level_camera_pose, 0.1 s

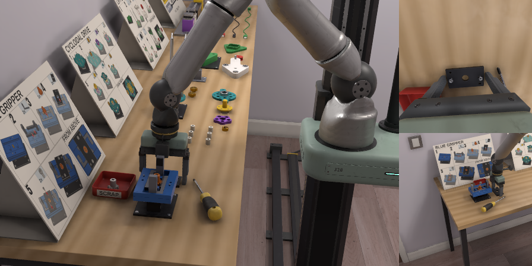R -59 752 1420, 0 100 0, 99 0 -10, 94. Camera 765, 2 40 92, 100 -4 0
R485688605500600500599500490094

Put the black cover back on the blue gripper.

R485688605500600500599500490054
